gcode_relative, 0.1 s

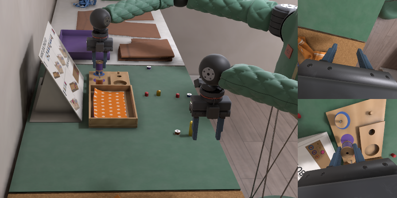R 855 -385 86, 0 0 -100, -99 12 0, 33. L 650 429 182, 0 0 -100, -99 11 0, 59. Camera 1134 1622 891, -22 -88 -43, -97 22 6

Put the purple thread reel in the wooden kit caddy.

T1 G91 G1 X0.4 Y-0.4 Z-3.0 A0.0 B0.0 C0.0 S0.0
